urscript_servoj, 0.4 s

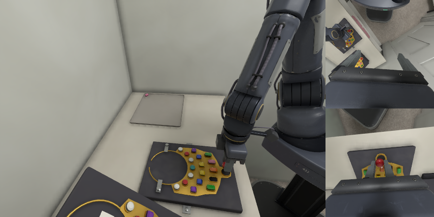R joints -16 23 -26 122 -18 36 57, 367 -252 64, -1 0 -100, 76 65 -1, 24. L joints -42 24 5 55 -17 115 42, 376 31 466, 0 0 -100, 0 100 0, 110. Torso joints 506. Base. Camera 722 -117 518, -50 -65 -57, -77 64 -5
servoj([-0.2851, 0.4017, -0.4466, 2.1334, -0.3139, 0.6240, 0.9873]) # right
rq_move(198) # right
servoj([-0.7358, 0.4229, 0.0888, 0.9594, -0.3016, 2.0061, 0.7275]) # left
rq_move(0) # left
set_torso([0.506])
set_base([0.000, 0.000, 0.0000])

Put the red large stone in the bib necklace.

servoj([-0.2898, 0.4133, -0.4411, 2.1310, -0.3081, 0.6164, 0.9954]) # right
rq_move(255) # right
set_base([0.000, 0.000, 0.0003])
